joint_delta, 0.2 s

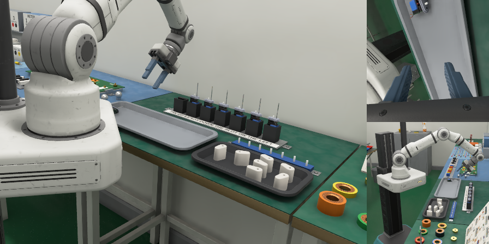R joints -54 57 70 12 95 -63, 325 453 926, -56 -42 -71, 69 23 -69, 47. Torso joints 528. Base. Camera 97 -739 1212, 27 90 -33, 96 -26 7

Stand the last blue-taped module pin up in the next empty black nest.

R469511524522479763500 B500500500
